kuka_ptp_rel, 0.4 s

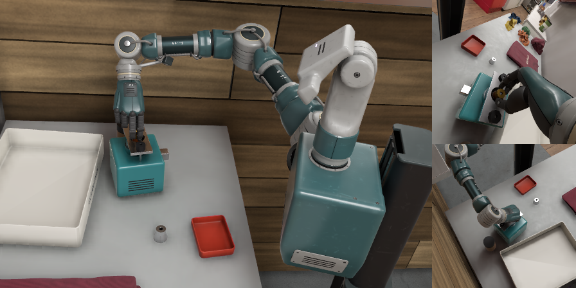R joints 111 55 -116 76 -38 88 85, 521 -257 171, -1 2 -100, -36 93 2, 19, tips 17 27 124, 24 65 127, 5 58 125, -10 41 58, -22 41 52. Torso joints 623. Base. Camera 183 781 953, 9 -80 -59, -98 -19 11

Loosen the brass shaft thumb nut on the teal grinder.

PTP_REL {A1 7.85, A2 9.27, A3 -5.87, A4 14.10, A5 -6.52, A6 -21.88, A7 31.10}
GRIP(4.1)
SET_thumb({thumb_x -2.4, thumb_y 4.2, thumb_z -0.4})
SET_index({index_x 0.0, index_y -10.2, index_z -1.1})
SET_middle({middle_x 0.8, middle_y 2.0, middle_z 1.1})
SET_ring({ring_x 0.2, ring_y -0.8, ring_z 9.8})
SET_little({little_x 0.6, little_y -2.8, little_z 7.5})
